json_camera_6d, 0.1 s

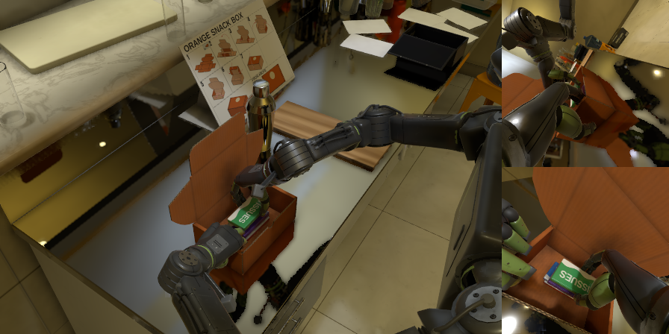R 0 94 1138, 2 74 67, -80 -40 46, 47, tips 14 14 124, 23 76 126, 6 76 126, -10 43 56, -22 42 51. L -51 195 1058, -2 34 94, -67 70 -27, 33, tips 15 -23 125, 24 -71 126, 6 -71 125, -10 -40 67, -21 -39 60. Base. Camera 911, -1 -74 -67
{"right": {"position": [0.000, 0.094, 1.138], "rotation": [-0.606, 0.542, -0.583, -0.796, -0.397, 0.458], "gripper": 0.047, "thumb": [0.014, 0.014, 0.124], "index": [0.023, 0.076, 0.126], "middle": [0.006, 0.076, 0.126], "ring": [-0.010, 0.043, 0.056], "little": [-0.022, 0.042, 0.051]}, "left": {"position": [-0.051, 0.195, 1.058], "rotation": [0.746, 0.630, -0.214, -0.665, 0.697, -0.269], "gripper": 0.033, "thumb": [0.015, -0.023, 0.125], "index": [0.024, -0.071, 0.126], "middle": [0.006, -0.071, 0.125], "ring": [-0.010, -0.040, 0.067], "little": [-0.021, -0.039, 0.060]}, "base": [0.000, 0.000, 0.000]}

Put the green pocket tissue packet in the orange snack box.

{"right": {"position": [0.000, 0.106, 1.150], "rotation": [-0.606, 0.537, -0.586, -0.795, -0.400, 0.455], "gripper": 0.032, "thumb": [0.016, 0.036, 0.120], "index": [0.023, 0.065, 0.123], "middle": [0.006, 0.066, 0.123], "ring": [-0.011, 0.042, 0.056], "little": [-0.021, 0.042, 0.051]}, "left": {"position": [-0.051, 0.195, 1.057], "rotation": [0.746, 0.630, -0.215, -0.666, 0.696, -0.270], "gripper": 0.033, "thumb": [0.015, -0.024, 0.124], "index": [0.024, -0.071, 0.126], "middle": [0.006, -0.071, 0.125], "ring": [-0.010, -0.040, 0.067], "little": [-0.021, -0.039, 0.059]}, "base": [0.000, 0.000, 0.001]}
